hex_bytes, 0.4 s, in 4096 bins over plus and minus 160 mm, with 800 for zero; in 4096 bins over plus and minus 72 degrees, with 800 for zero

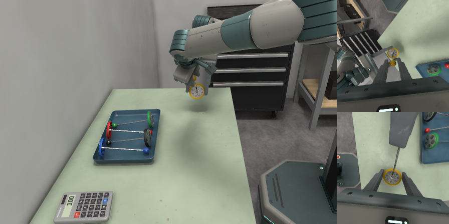R 81 511 997, -12 99 -11, -96 -9 28, 66. L 63 413 902, 14 71 69, -50 66 -57, 33. Camera 609, -4 52 85, 100 7 0

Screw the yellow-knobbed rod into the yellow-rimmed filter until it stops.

8008008008008008008F17FC8028028048007F8FFF
